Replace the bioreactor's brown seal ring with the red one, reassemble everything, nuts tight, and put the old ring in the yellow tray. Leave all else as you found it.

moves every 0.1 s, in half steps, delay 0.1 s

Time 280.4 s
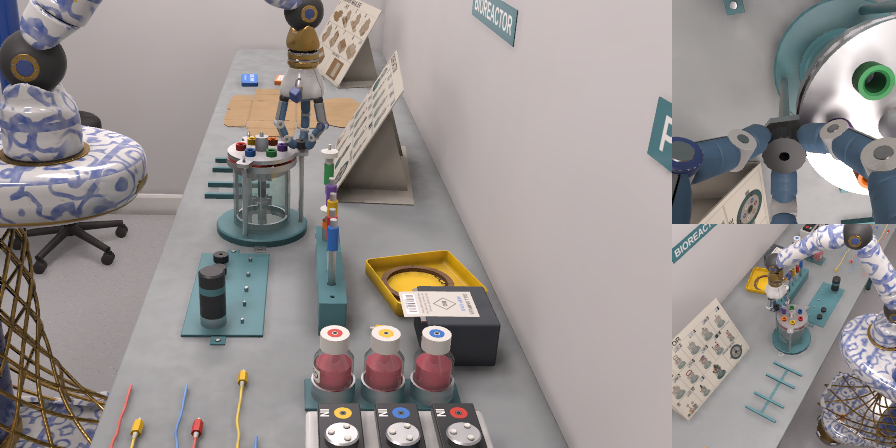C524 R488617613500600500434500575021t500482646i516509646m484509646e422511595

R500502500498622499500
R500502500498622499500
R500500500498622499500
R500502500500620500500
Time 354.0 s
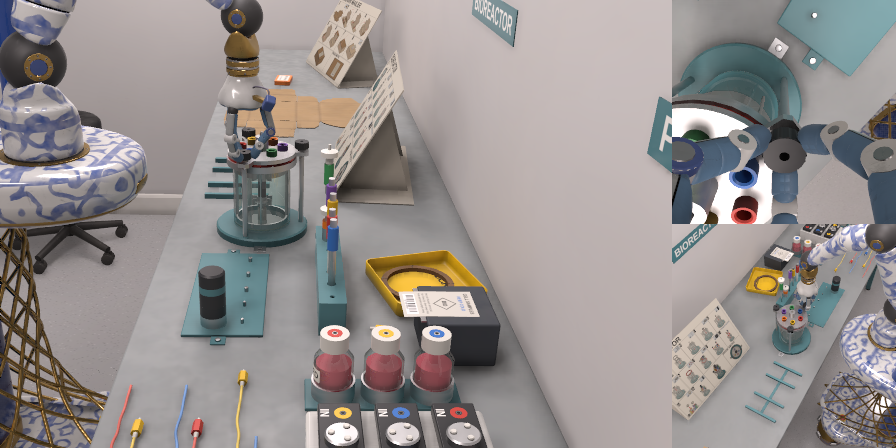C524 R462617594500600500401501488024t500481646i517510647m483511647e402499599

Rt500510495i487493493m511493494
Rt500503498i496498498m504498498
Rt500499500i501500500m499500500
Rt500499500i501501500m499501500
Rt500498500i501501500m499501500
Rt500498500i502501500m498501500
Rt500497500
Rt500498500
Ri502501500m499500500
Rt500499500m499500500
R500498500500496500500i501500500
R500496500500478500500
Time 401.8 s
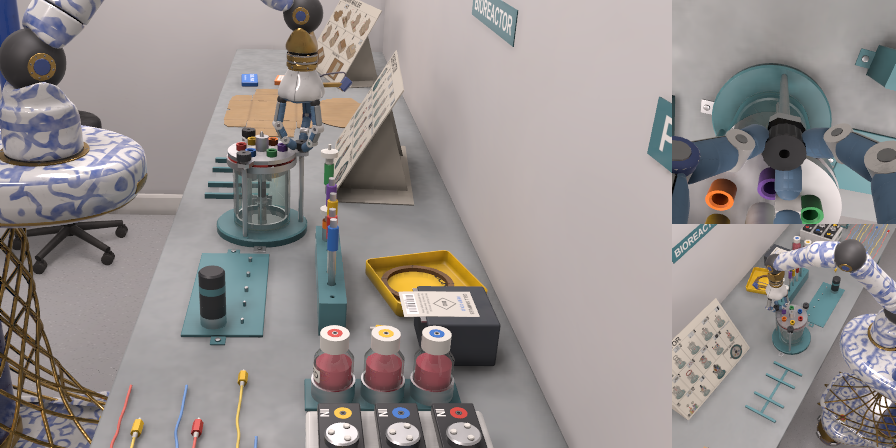C524 R487618614500600501471500404019t500481645i516512645m490510645e418514616

R500500500500496500500m521474478
hold
hold
R502500501
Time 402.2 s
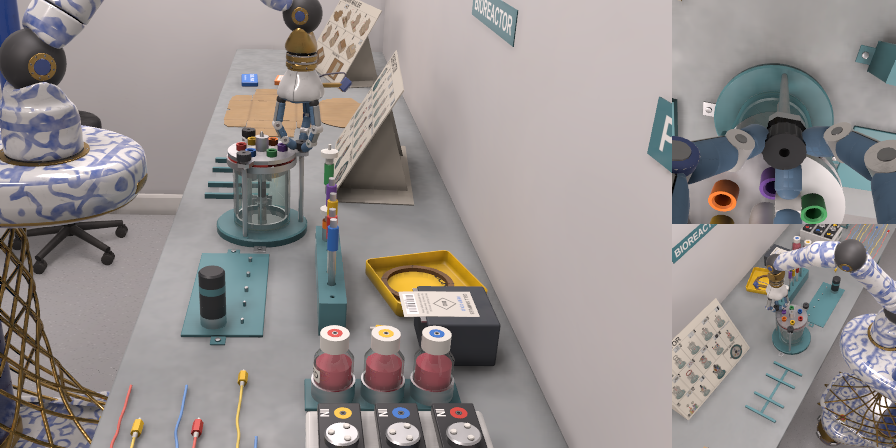C524 R487618614500600501473501404019t500481646i515512646m490509645e418514616

hold
Rt501527483i472480478m520474479
R502500501500506500500
R502500501500512500500
R502500501500524500500
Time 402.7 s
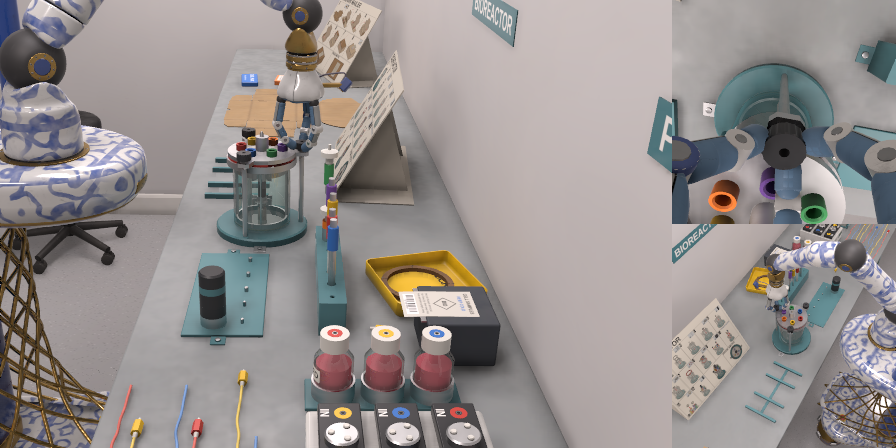C524 R487618613500600501471501404019t500481645i515511645m490509645e418514616

R502500501500534500500t501528483i472480479m519474480
R502500501500538500500
R500500500500498500500
R501502498500482500500t501528483i468482477m518477481
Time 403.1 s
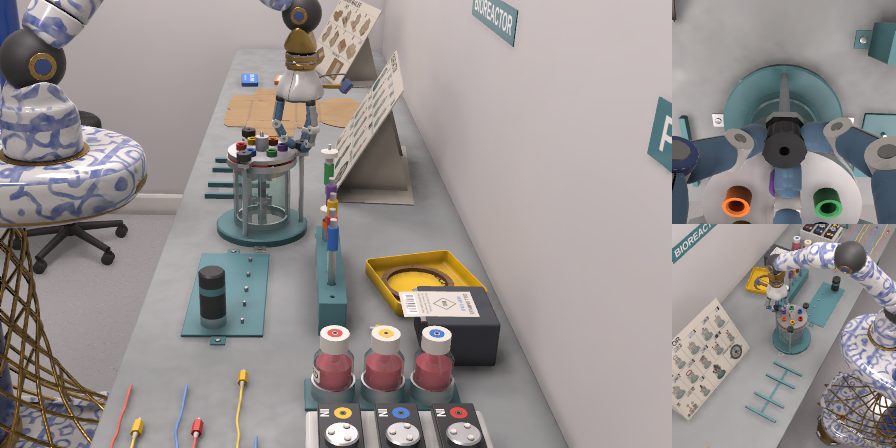C524 R487618614500600501454501411019t500481645i519509646m489506644e417514617

hold
Rt501528483i469480476m521483482
hold
Rt501528483i469479476m521485483
R503500499500506500500
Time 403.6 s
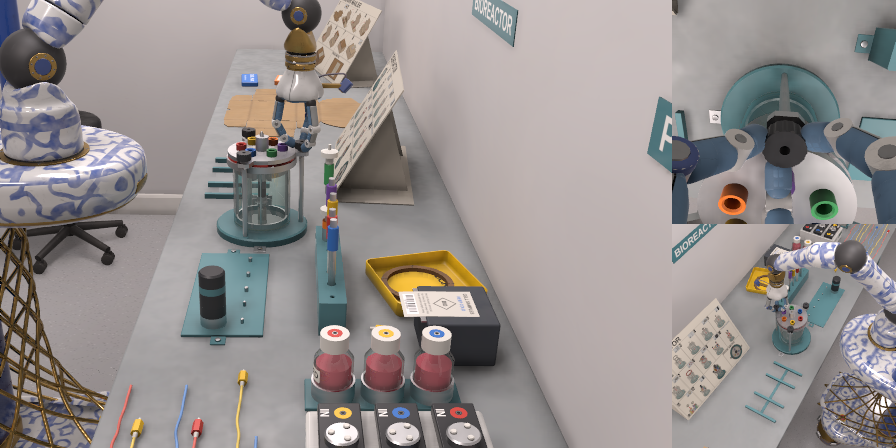C524 R487618614500600501462501408019t500481645i518510646m488503644e417514617

R503500499500512500500
R503500499500518500500
R503500499500522500500t501528483m521485484
R503500499500524500500
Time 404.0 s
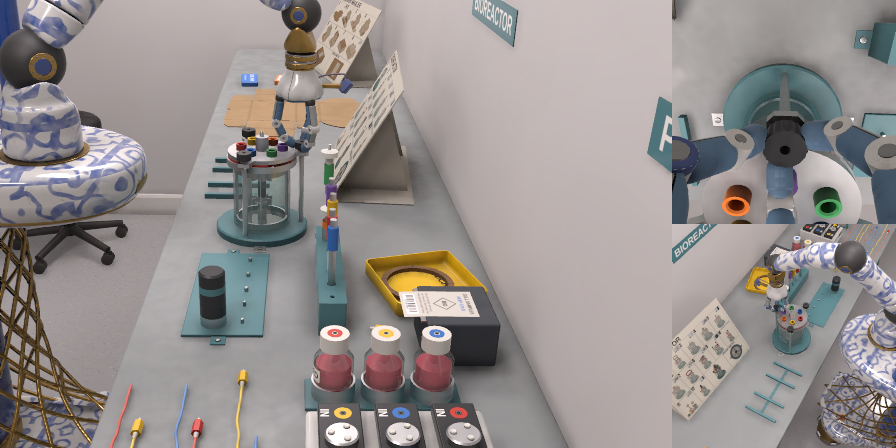C524 R487618614500600501454501411019t500481645i519509646m488504644e417514618

R501500498500524500500
R501500498500520500500t501528483m520484484
R501500498500514500500t501528483
R501500498500510500500t501529482
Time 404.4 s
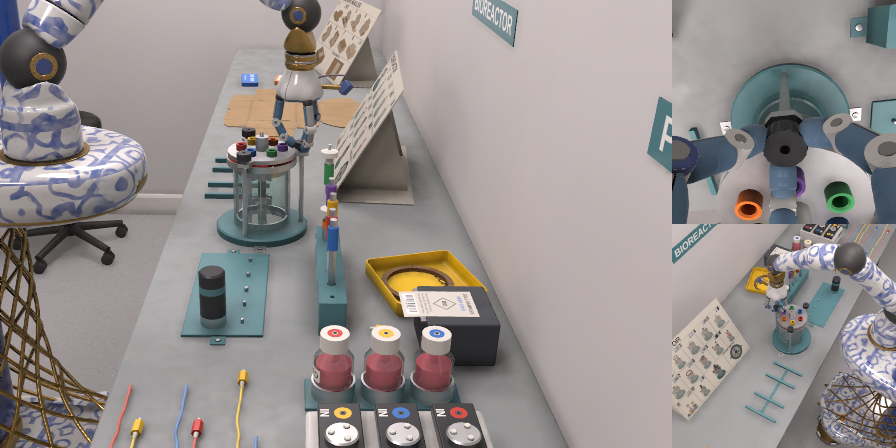C524 R487618614500600501442501418019t500481645i520507646m489506644e417514619

R501500498500508500500t501528482m519483484
R501500498500508500500t502528482i466483476
R502500497500510500500t502528482
R502500497500514500500t502528483
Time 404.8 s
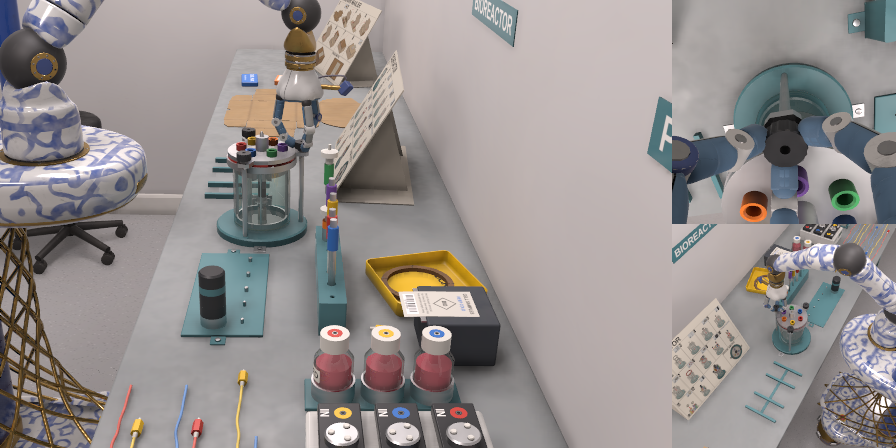C524 R487618614500600501438501421019t500481645i521507646m490507644e417514619

R502500497500520500500t502528483i465484476
R501500498500524500500t502528483m518481484
R502500497500524500500t502528483i464486476
R502500497500524500500t502528483
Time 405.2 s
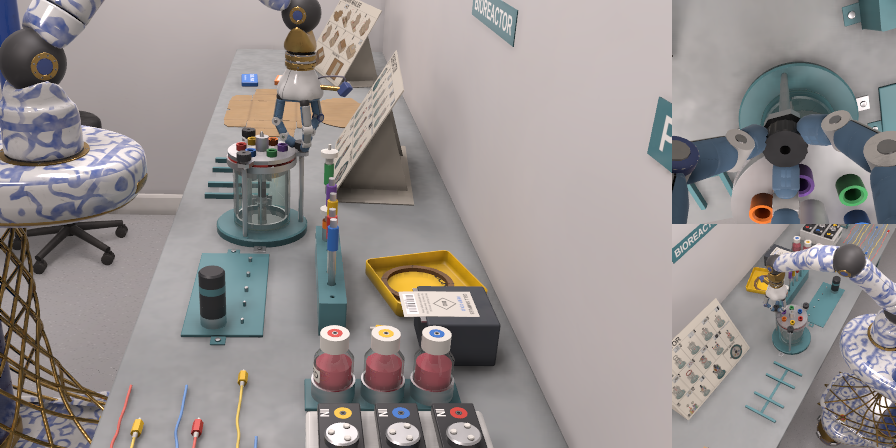C524 R487618614500600501428500430020t500481645i522505646m490507644e416515620

R502500497500524500500t502528483
R500500496500524500500t502528483i463487476
R501500498500498500500t502527483i463486475m518484485
Rt502527483i462487475
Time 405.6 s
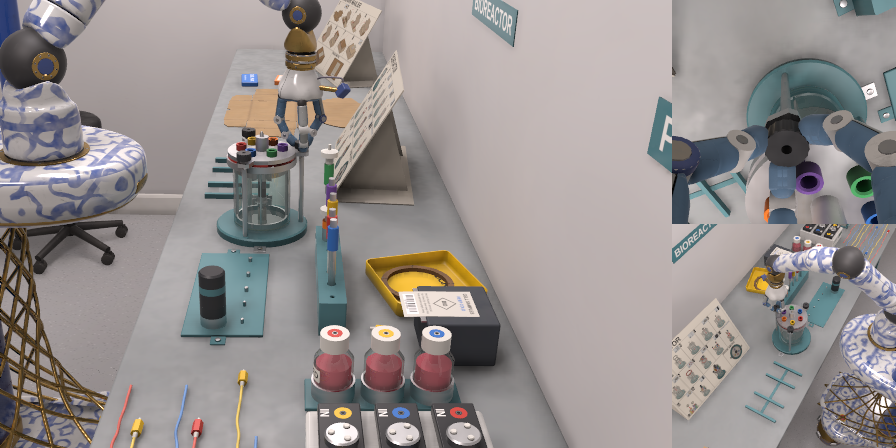C524 R487618615500600501420500440019t500482645i522506646m489505644e416515621

Rt503527483m518484486
R499500497t503527484m518485486
Rt503526484
Rt503526483
Rt503526483i462486474
R499500497500506500500t503526483m518486486
R499500497500512500500t503526483
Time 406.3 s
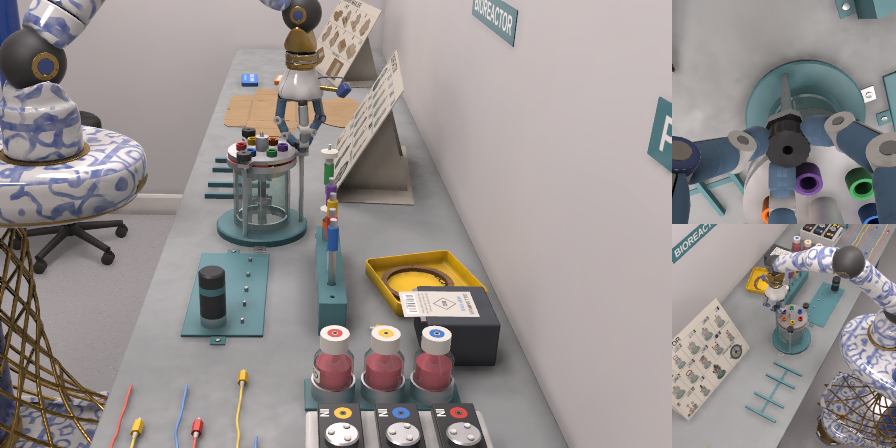C524 R487618615500600500423500436019t500483645i522508646m489505644e416515621

R499500497500524500500t503526484i461487474
R499500497500534500500t503526484
R499500497500540500500t503525485
R500498496500540500500t503525485
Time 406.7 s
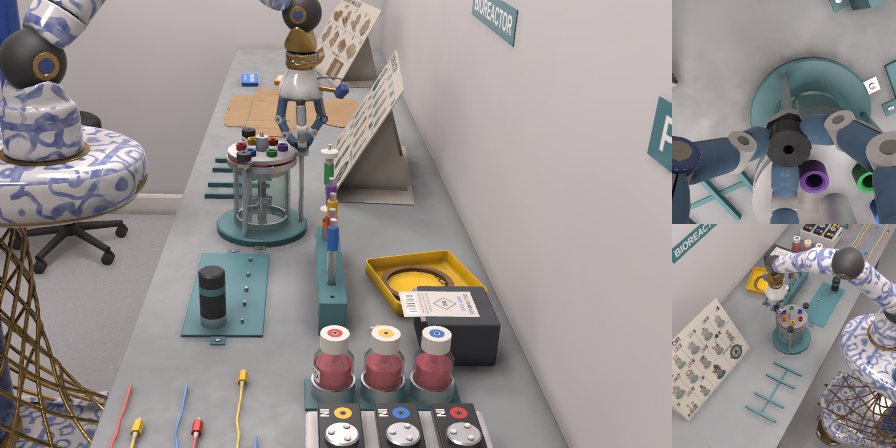C524 R487618615500600500413500450019t500483644i523506646m491507644e416516623

R499500497500488500500t503525485i458490473m516483487
Rt503524485i457491473m515482487
Rt503524486
Rt503524485
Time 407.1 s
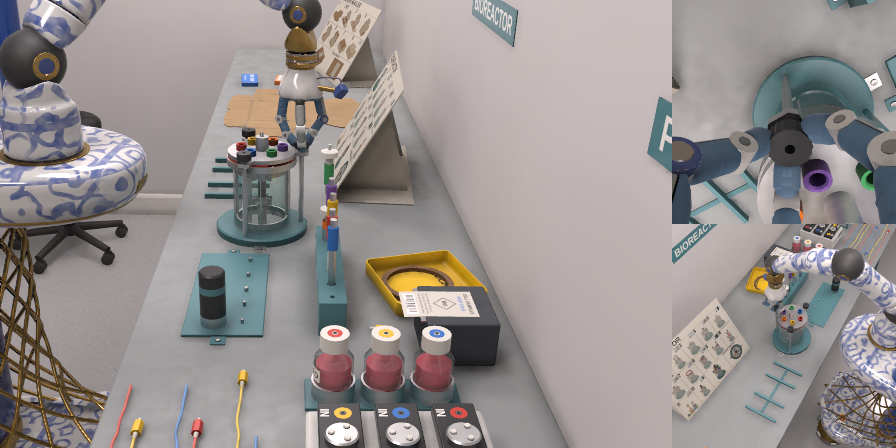C524 R487618615500600500415500448019t500484644i523508646m491507644e416516623

Rt503523486m517483486
R499500497502496501500t502514493i474492487m510491493
R499500497502484501500t500501500i497499500m501499500
R499500497500476500500t500499500i501500500m499500500
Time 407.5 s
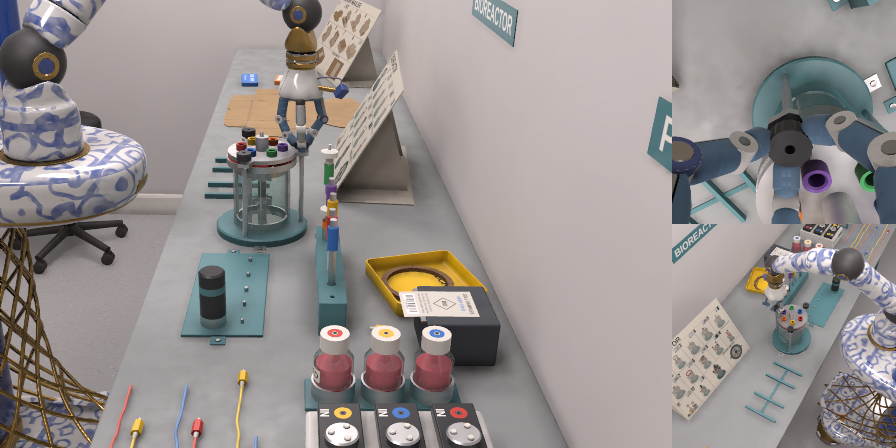C524 R487618615500600500416500445019t500484645i523508646m490508644e416516622

R498500499500476500500t500499500i501500500m499501500
R500502500500480500500t500499499i501500499m499501499
R501500498500486500500t500499499i501500499m499501499
R500500500500492500500m499501500
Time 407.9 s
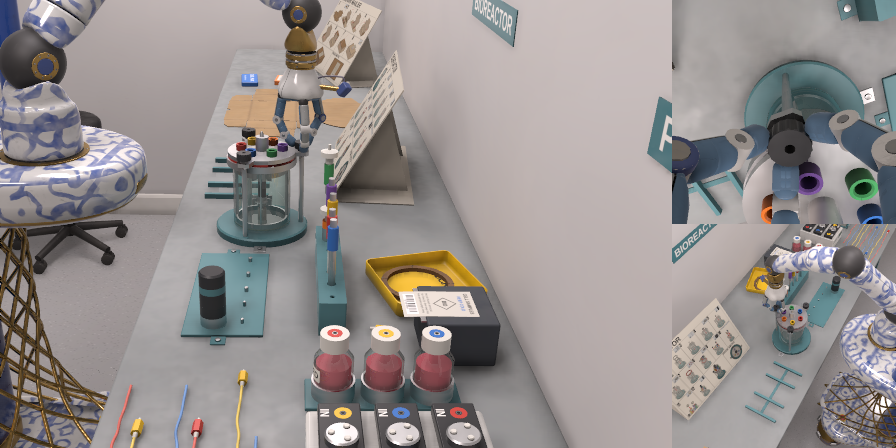C524 R487618615500600500427500432024t500481645i525510647m488508645e416515621

Rt500499500i501500500m499501500
hold
Rt500501500
Rt500501500
Rt500494501i503504500m492504501
Rt500490501i504506500m488506501
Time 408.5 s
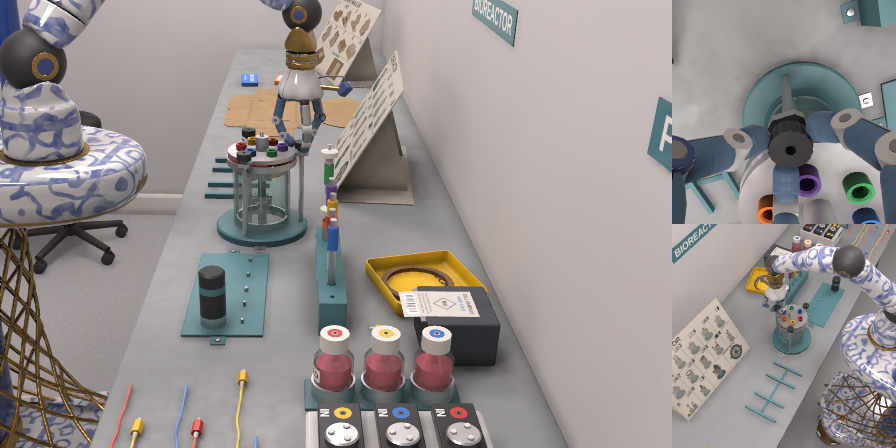C524 R487618615500600500428500431026t500481644i526510646m487509644e416515621

Rt500490502i503506500m488506502
Rt500494501i500503500m490505502
Rt500497501i498501500m493504501
Rm495503501
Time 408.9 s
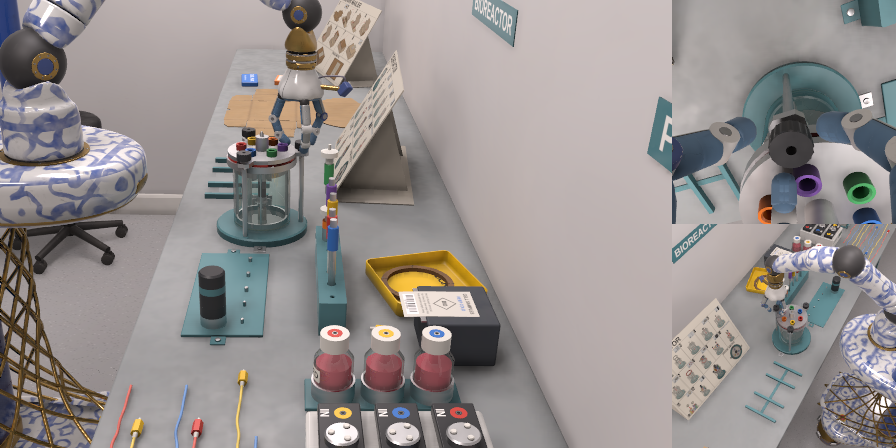C524 R487618615500600500428500431046t500470646i529516646m474515646e416515621

Rt500499500
Rt500499500
hold
Rm500501500
hold
R501486498t500503500i497498500m505498500
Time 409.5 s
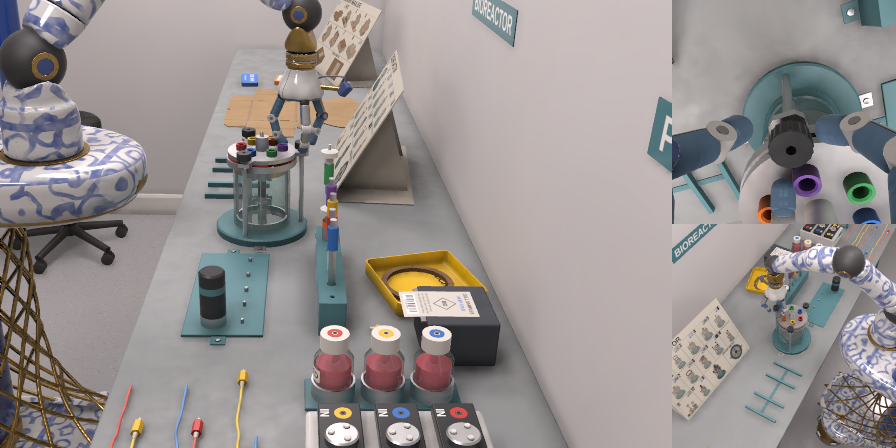C524 R487618615500600500428500431048t500469646i527516646m470517647e416515621

R501460498500498500500
R499432497502474501500t500502500m503499499
R500412496502428501500t500510497i487493495m513492495
R504402489502394501500t500501500i499500500m502499500
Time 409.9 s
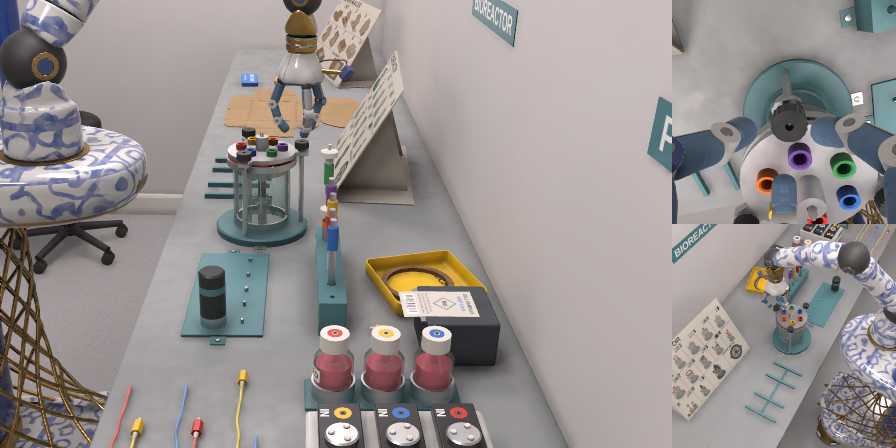C524 R487606615500600500447500415037t500473646i522513646m476514646e413510616

R510402480500382500500i502501501
R514406469499382502500
R519410460501382503500t500498501
R525422447501380503500
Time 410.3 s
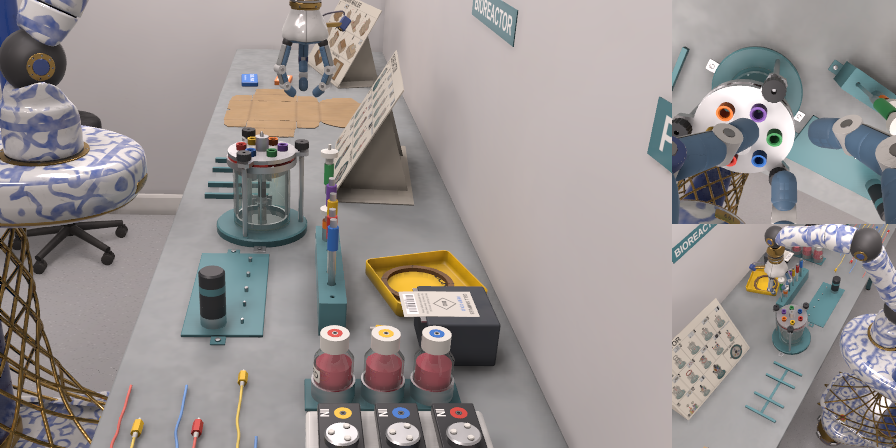C524 R490585609500600500530500405038t500473646i524513646m477514647e410505606

R531444430502380501500m499500500
R532476419502380501500
R533514417500380500500
R531548425499380502500
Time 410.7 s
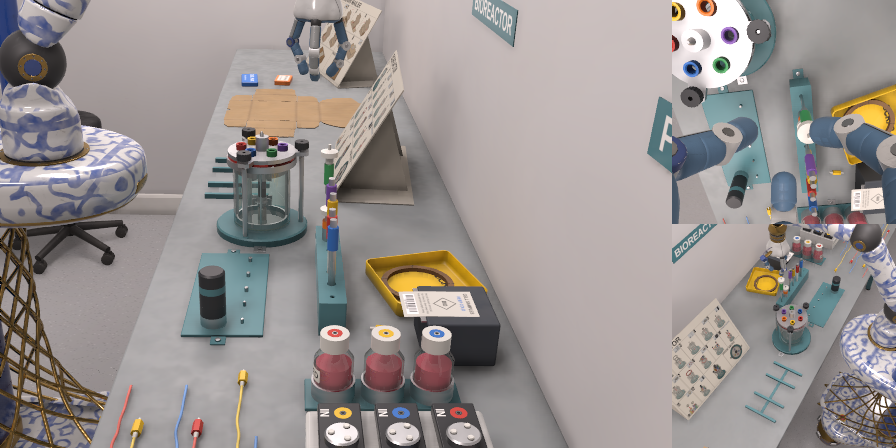C524 R497579593500600500593500463039t500472647i524514647m476514647e416506596

R527572439499380502500e538524472
R520586451500380500500e534524474
R513594466501380498500
R508596475500384500500
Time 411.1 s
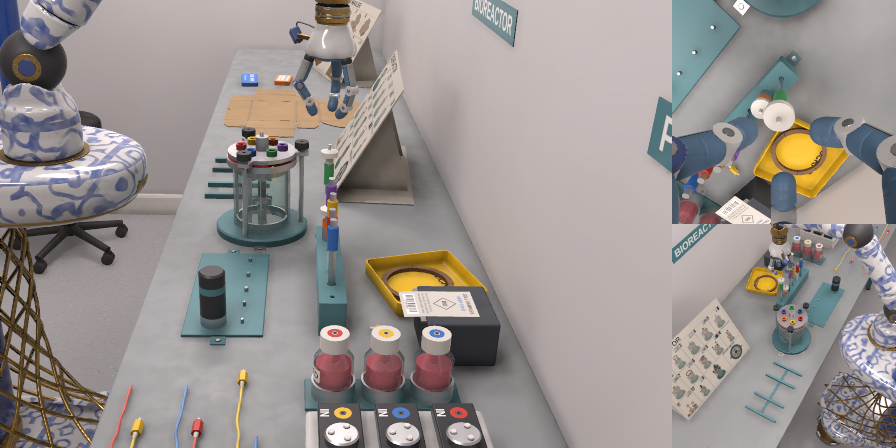C524 R501597582500600500588500548039t500472647i524514647m476514647e424512590

R505598484500394500500
R501590494500420500500
R498568499501458498500
R500544500
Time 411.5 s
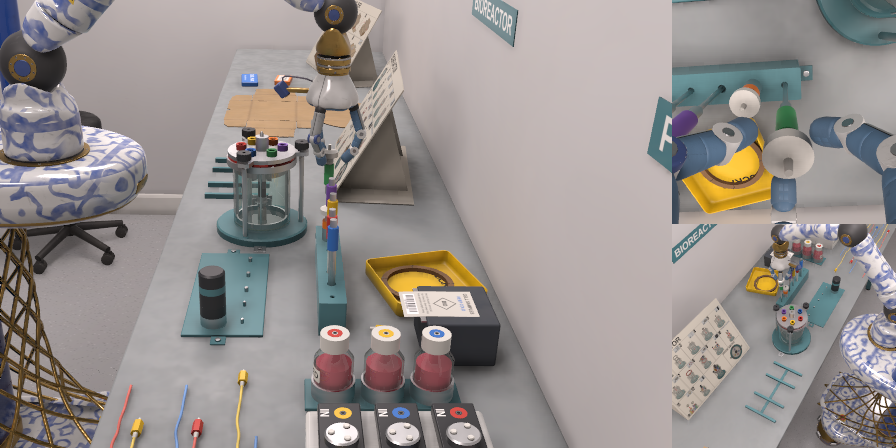C524 R502615580500600500547500588039t500472647i524514647m476514647e429517585

R500520500
hold
hold
R499498502
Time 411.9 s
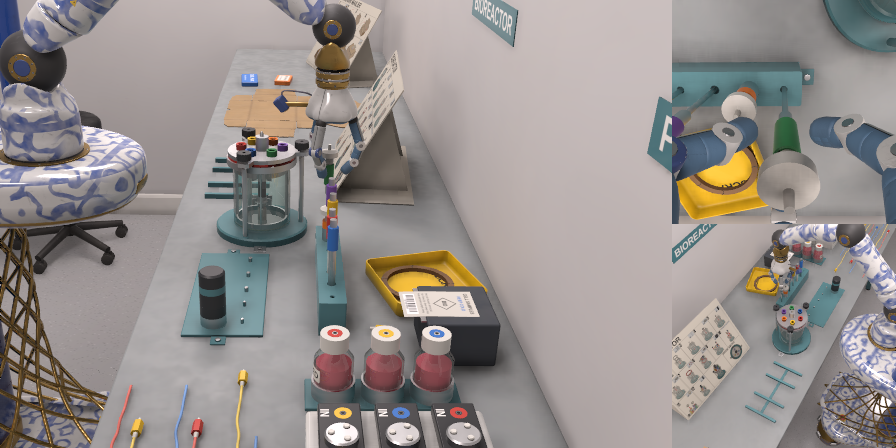C524 R502618580501600500547500588039t500472647i524514647m476514647e430517585

R498498503
hold
hold
R500500500
hold
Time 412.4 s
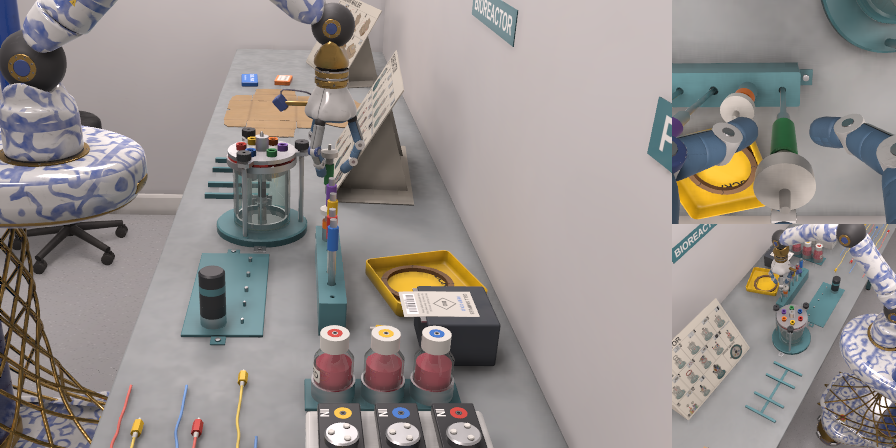C524 R502618580501600500547500588039t500472647i524514647m476514647e430517585

Rt500503500i498499500m503499500
Rt500505500i496498500m505498500
Rt500505500i496498500
Rt500505500i496498500m505497500
Rt500505500i496498500m504497500
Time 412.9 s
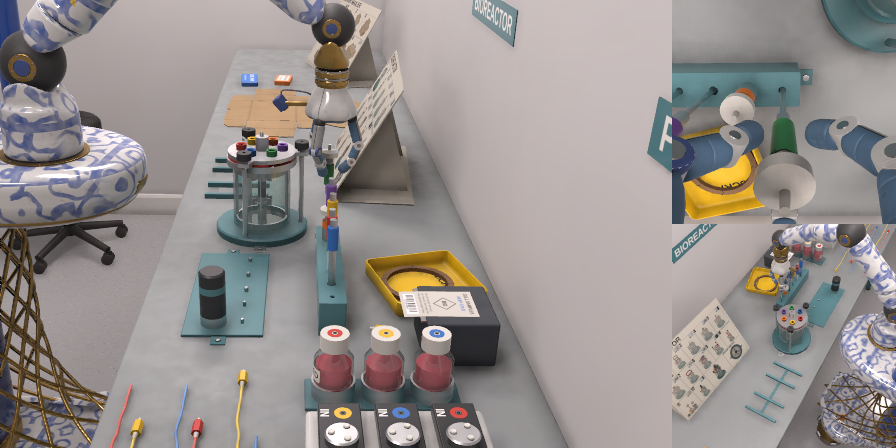C524 R502618580501600500547500588030t500478647i520512647m481512647e430517585

Rt500505500i496498500m504497500
Rt500505500i496498500m505497500
Rt500505500i496497500m505497500
Rt500505500i496497500m505497500
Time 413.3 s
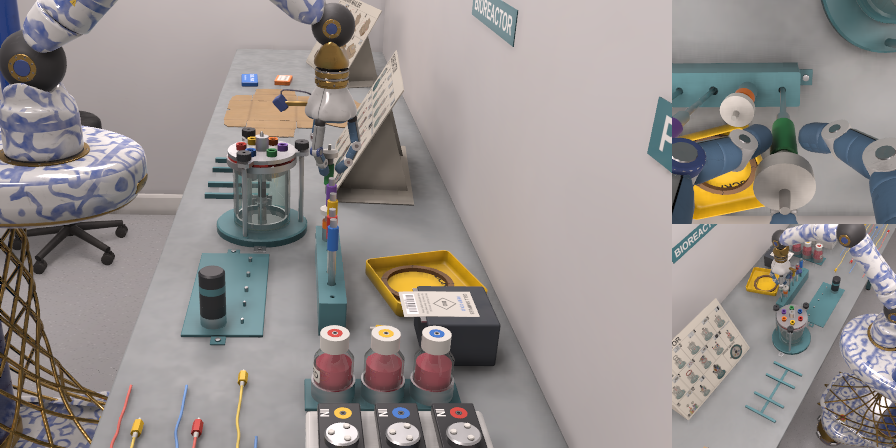C524 R502618580501600500547500588018t500484647i516509647m486508647e430517585

Rt500505500i495497500m505497500
Rt500500499i495497500m501500500
Rt500507497i492496496m508495495
Rt500513493i485492491m516491490
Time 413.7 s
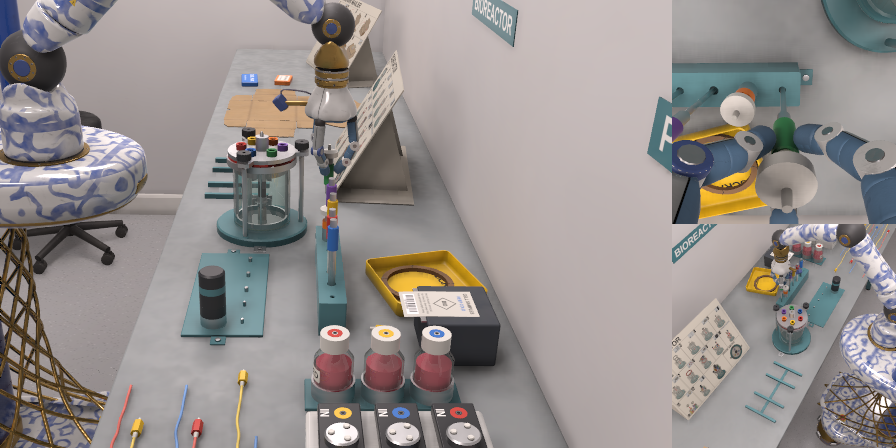C524 R502618580501600500547500588014t500485647i513507648m487507648e430517585

Rm516491490
Ri487492492
hold
hold
R500478500
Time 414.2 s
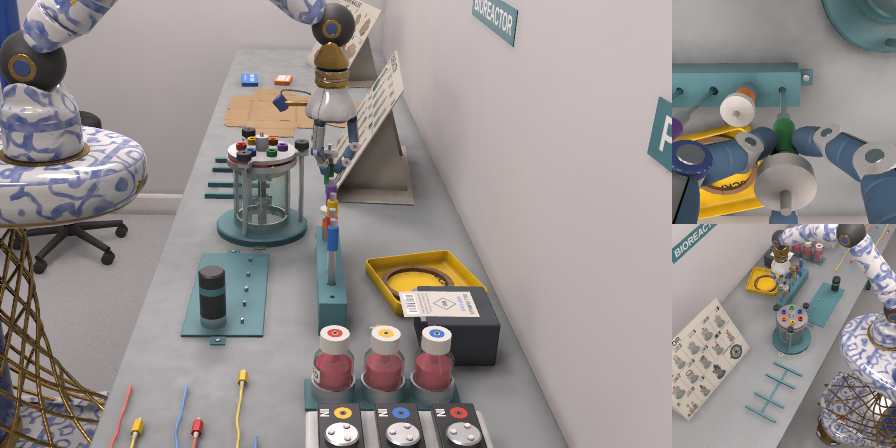C524 R502618580501600500547500588012t500486647i512507647m488507647e430517585

R500456500
R500430500
R499412502499502502500i486491491m516491490
R494402506499508502500t500514493i485490490m518490489
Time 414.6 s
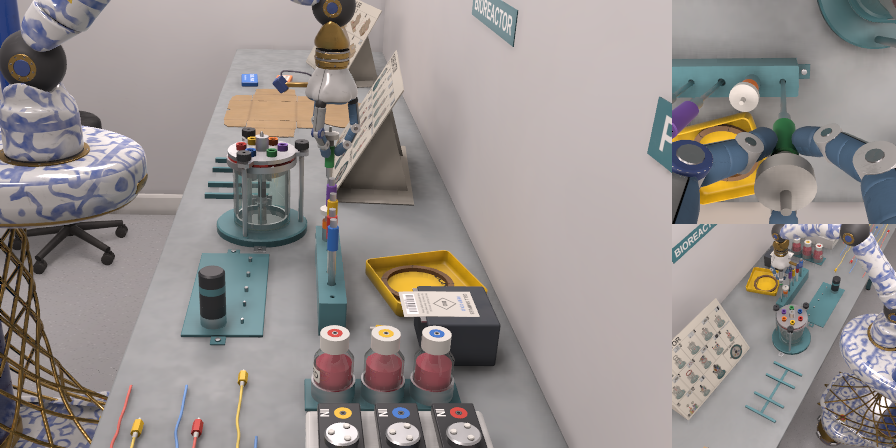C524 R502604580501600500547500588012t500486647i512507647m488507647e425513585

R485404514500516500500t500516492i483489488m520489487
R470410526500522500500t500516491i482488487
R458418538500524500500m520488487
R449428546500524500500
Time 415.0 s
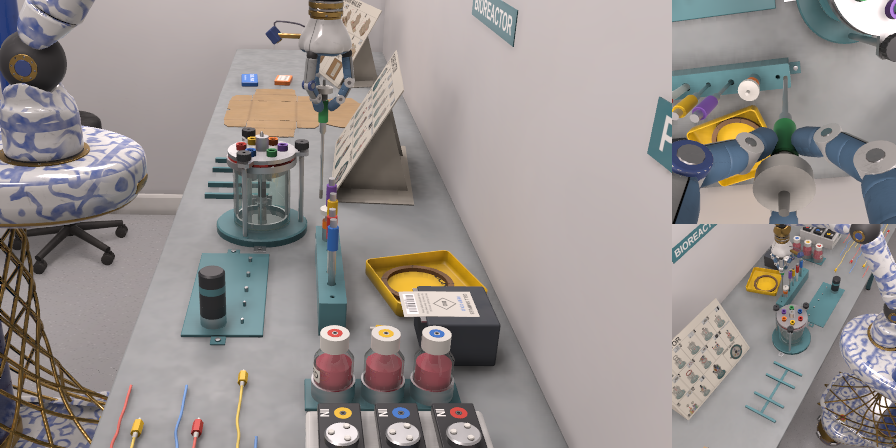C524 R496585585501600499559500581012t500487646i512507646m488507647e416506588

R441436551502524501500
R437442555501524503500
R434448559499524502500
R439460555500522500500
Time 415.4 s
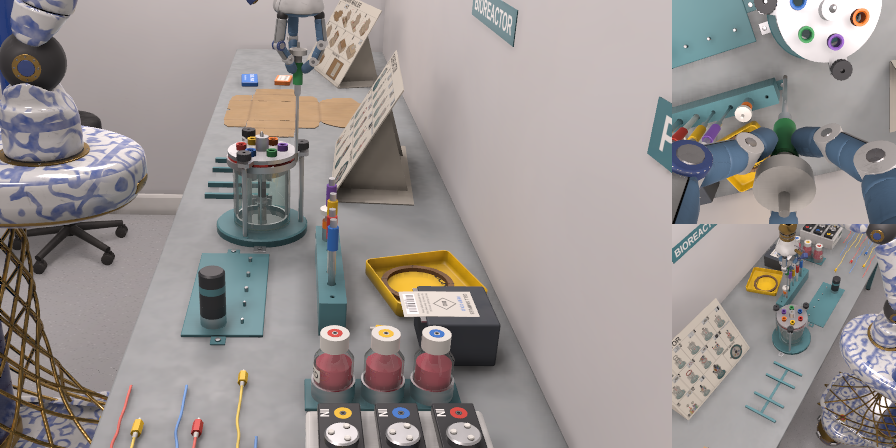C524 R483572597501600499573500569012t500487646i512507646m488507647e402499591

R444472546502518501500
R463492531501514503500
R480508518501508503500
R493512508t500513493i485490490m518490489
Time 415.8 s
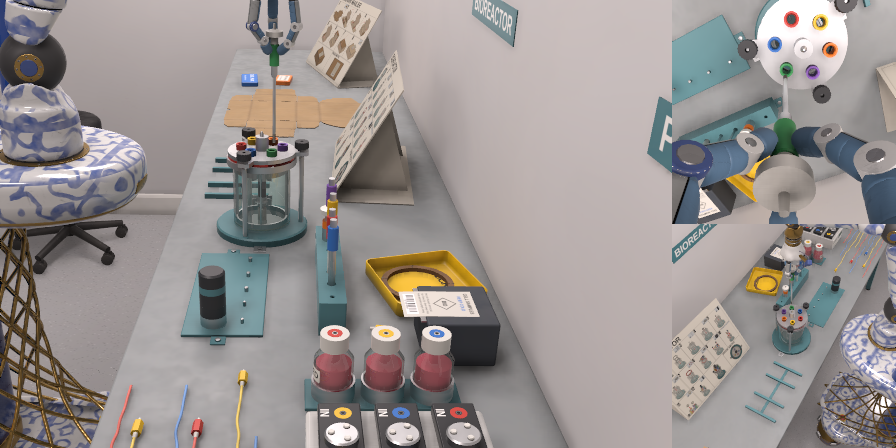C524 R474570604500600499579500561012t500487646i512507646m488507647e394496591

Rt500511495i488491493m515491492
hold
Rm515491491
R500502500
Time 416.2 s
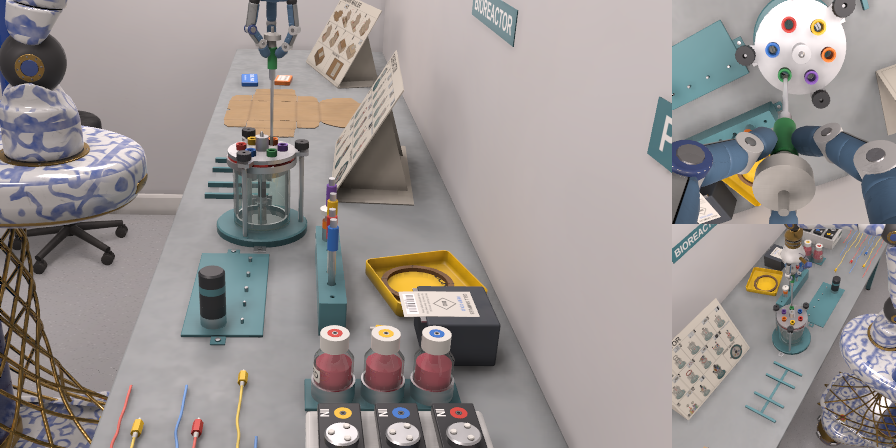C524 R474571604500600500580500561012t500486647i513507646m488507647e395496591

R500516500498502499500
R500534500
R500562500498500499500
R500586500
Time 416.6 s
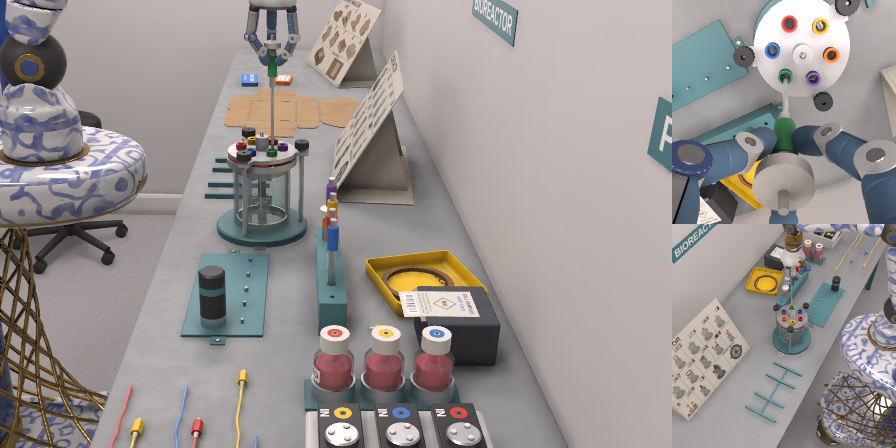C524 R474578604500600499580501560012t500486647i513507646m488507647e396496592

R499602502t500513494i486491492
R498608499t500514493i485490490m517490489
R498592499t499516491i483489488m519488487
R498572499i482488488m520488487
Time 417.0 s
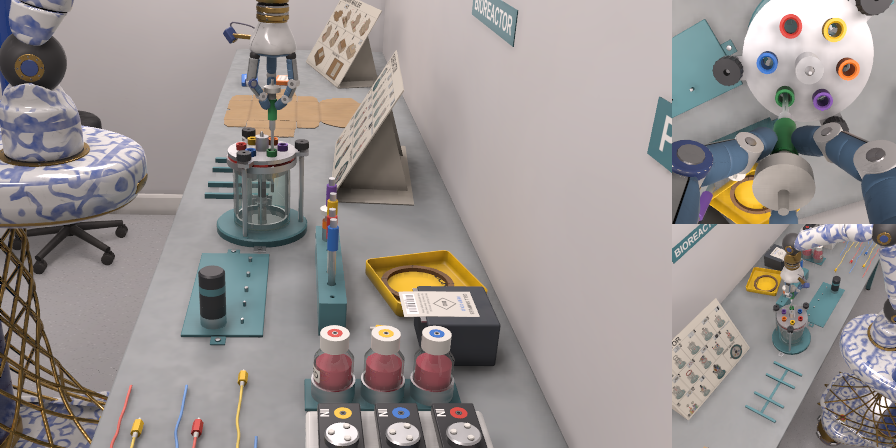C524 R474600604500600498580501560012t500486647i513507646m488506647e403499593

R498550499i482489488
R498534499
R500526500
R500524500t499511495i488492493m514491492
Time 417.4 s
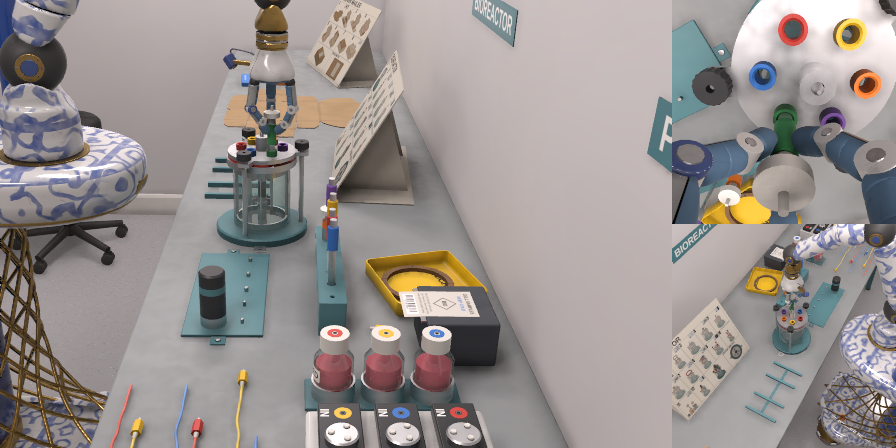C524 R474609604500600498580501560012t500487646i512507646m488506647e407501594

R500516500
Rm514491491
Rt499513493i487491492m515491490
Rt499512494i488492493m514491491
Rt500509496i491494495m511493494
Rt500503499i497498499m504498499
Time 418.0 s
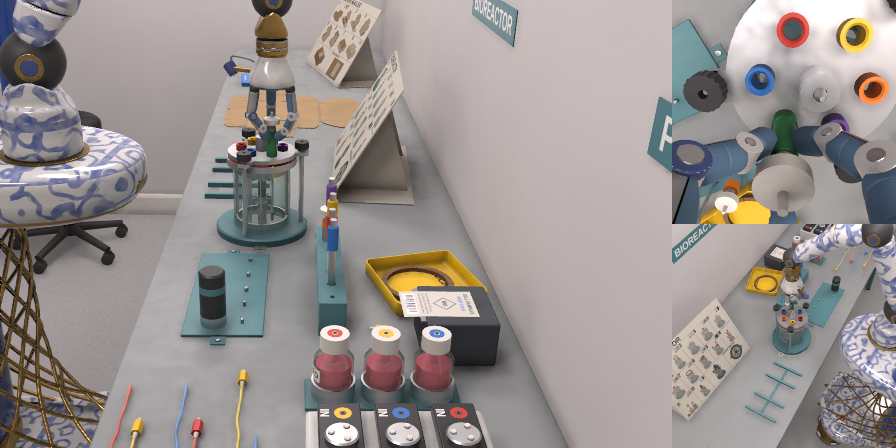C524 R474611604501600499580500560015t500485647i514507647m487507647e408501594

Rt500499500i501500500m499500500
Rt500499500i501501500m499500500
Rt500498500i501501500m499501500
Rt500498500i502501500m498501500
Rt500494500i505503500m495503500
Rt500489500i509506500m490506500
hold
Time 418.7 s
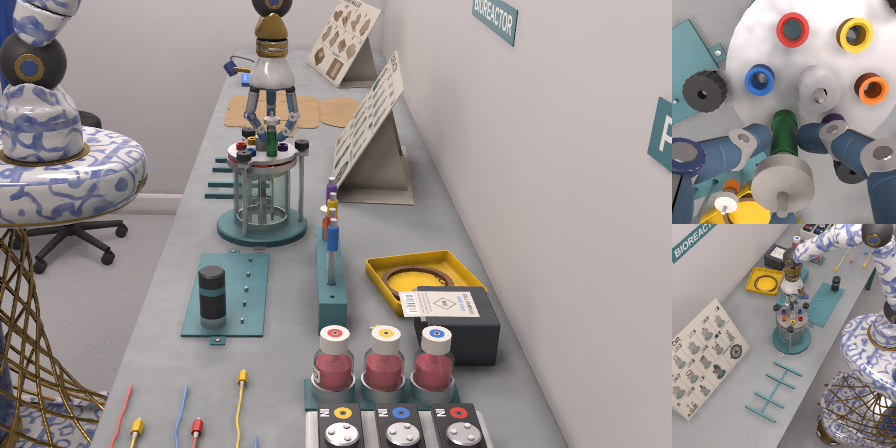C524 R474611604501600498580501560026t500478647i519510646m482510647e408502594

hold
hold
hold
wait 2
R500476500t500503499i498499500m502499499
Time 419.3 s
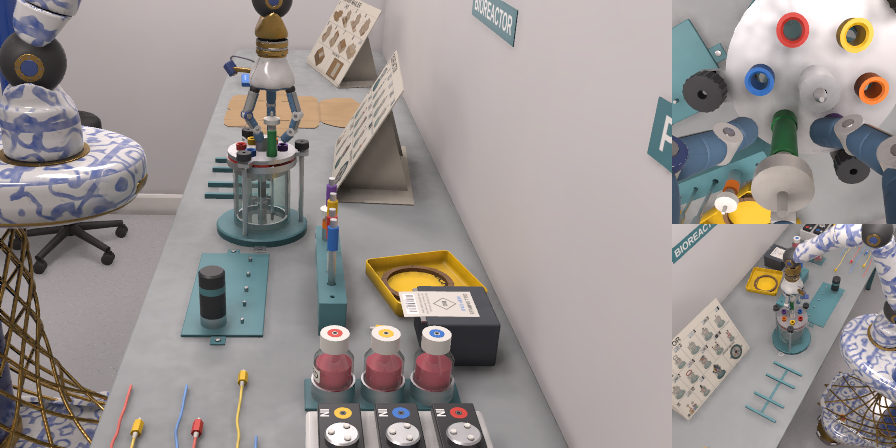C524 R474611604501600498580500560039t500472647i524514647m476513647e408502594

R500450500t500506498i494496498m507496497
R500424500t500503500i498499500m503499500
R502410497500498500500t500502499i497498499m503499499
R512410479500494500500t500508497i491494496m510495496
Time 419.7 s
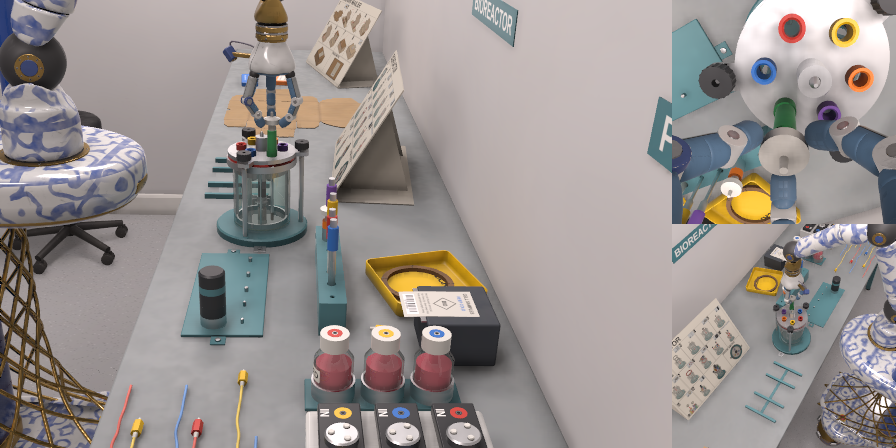C524 R474599604501600499580500560031t500476646i521512646m480511646e401498593

R526424460500488500500t500501500i499499500m501499500
R542452439501486503500t500505498i493496497m507496497
R550480420501486503500t500496502i504503503m495503503e538514490
R555504412500486500500
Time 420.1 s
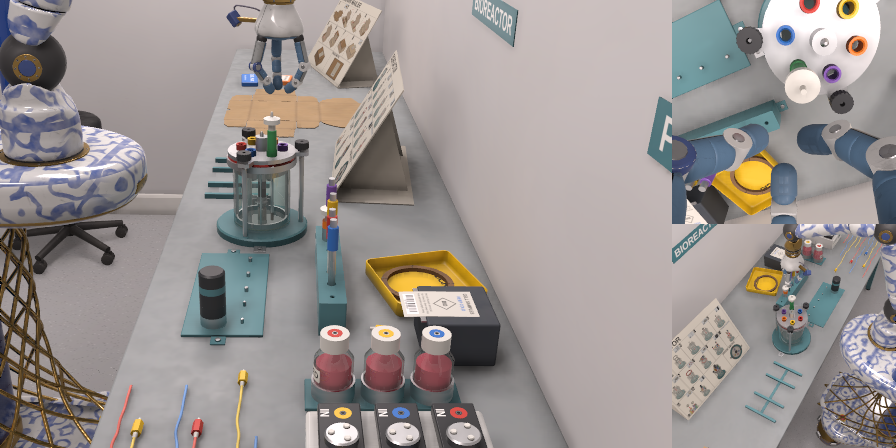C524 R480585594500600499575500567020t500481645i515508644m485508644e404499590

R555520412500484500500
R553532413500484500500
R550538416500486500500
R548544419498486499500
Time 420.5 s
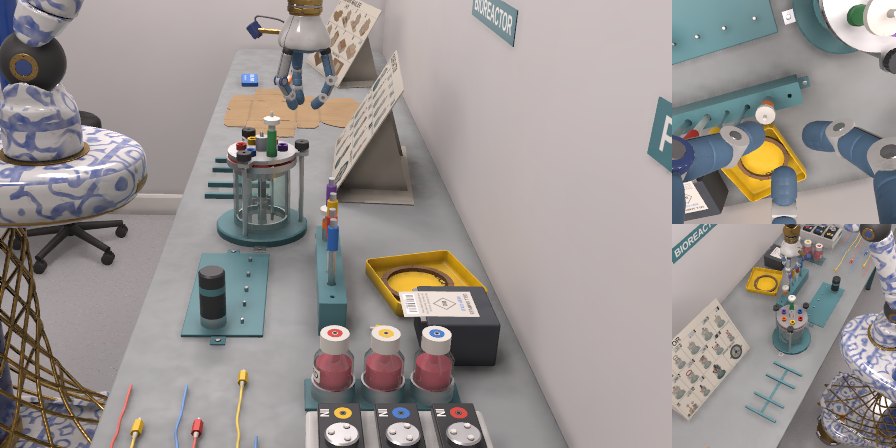C524 R492590576500600500566500575029t500477646i519511647m480511647e416506585

R546552423499486497500
R541564431501486498500
R534574443500486500500
R521584466498490499500
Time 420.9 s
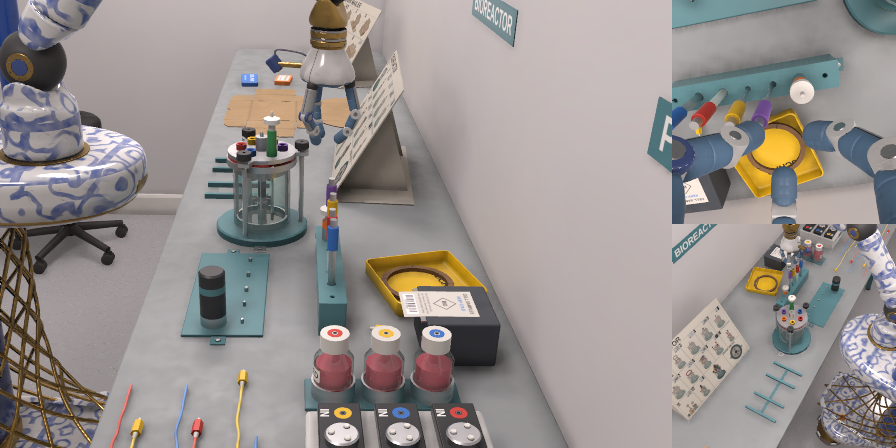C524 R502602560500600500558500581029t500477646i519511647m480511647e428516577

R508586486499494497500
R501570498499496497500
R500548500
R499524502
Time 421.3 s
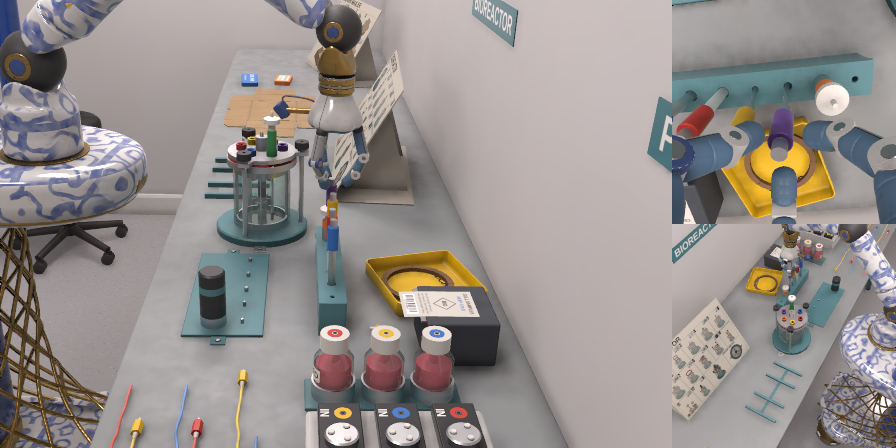C524 R504618557500600500554500584030t500477646i519511647m480511647e433521575

hold
hold
R500500500
hold
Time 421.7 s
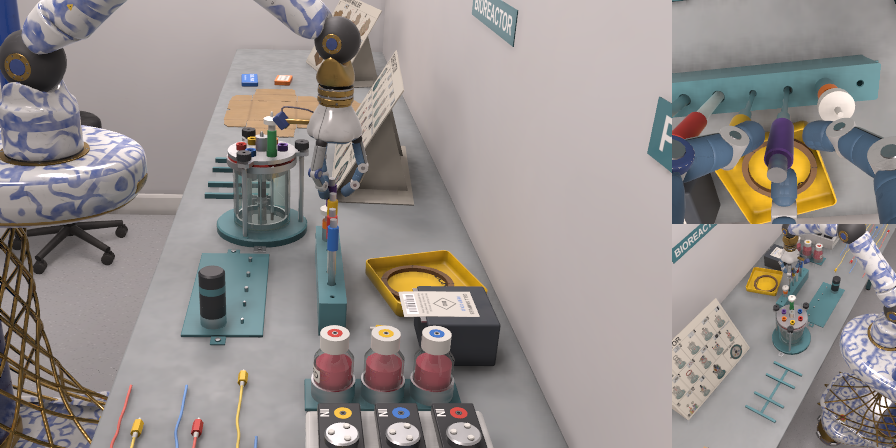C524 R504620557500600500554500584030t500477646i519511647m480511647e433521575

R499498497
R499496495
hold
hold
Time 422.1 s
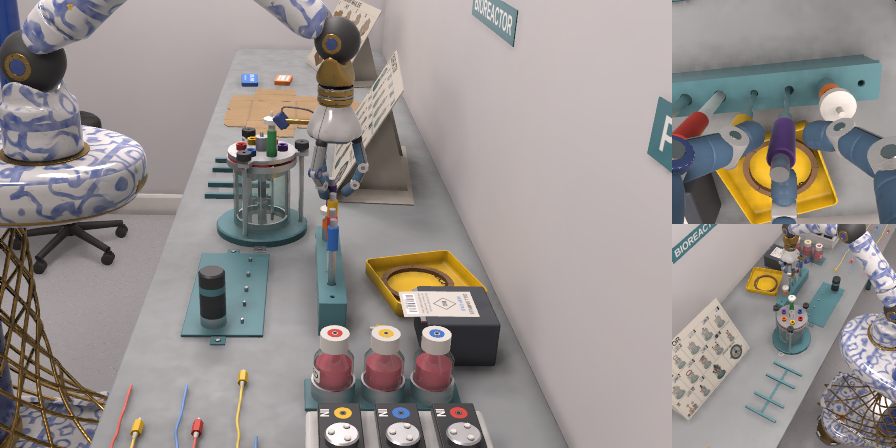C524 R504619556501600500555500584030t500477646i519511647m480511647e433521575

hold
Rt500504500i495497500m505497500
hold
Rt500505500m505497500
Rt500505500i495497499m505497499
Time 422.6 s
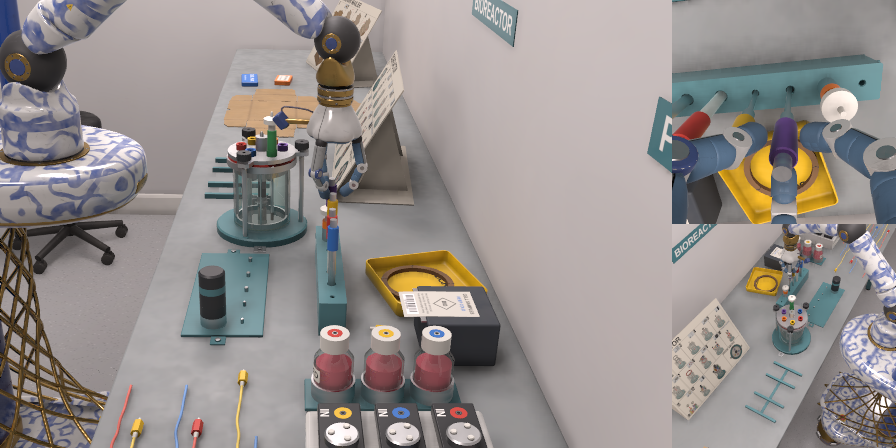C524 R504619556501600500555500584022t500480646i516509647m484509647e433521575

Rt500504500i495497500m505497500
Rt500505500m505497500
Rt500502499i497498498m503498498
Rt500508496i489494493m511494493
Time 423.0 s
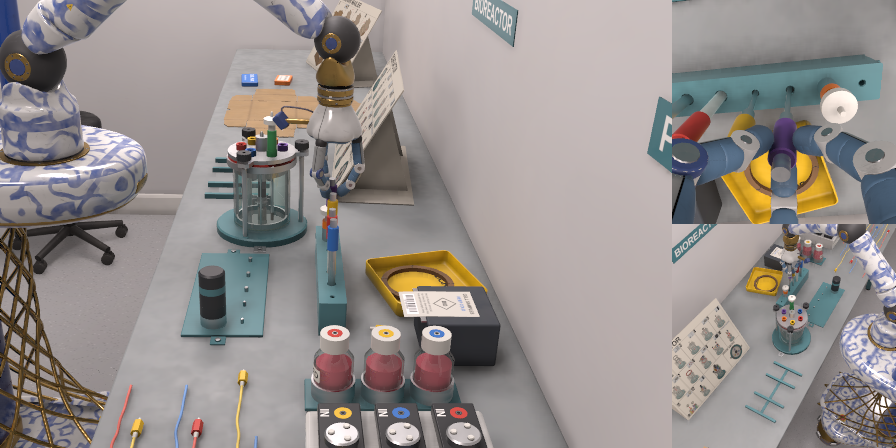C524 R504619557501600500555500584015t500484647i513508648m487507648e433521575

Rt500514492i482489488m518490488
Rt500516491i481489487m519489487
Rt500515492
hold
